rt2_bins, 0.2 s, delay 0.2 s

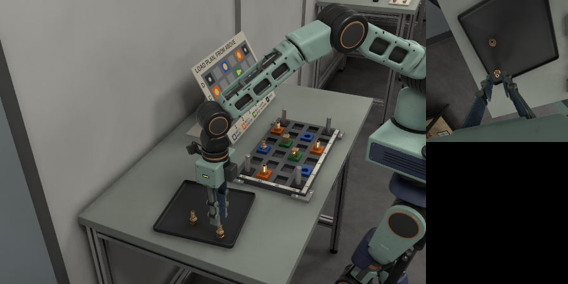R 294 562 84, 0 -1 -100, 21 -98 1, 24. Base. Camera -336 1234 871, 59 -62 -53, -74 -67 -4

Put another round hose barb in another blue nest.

0 128 128 119 128 128 128 210 128 128 128
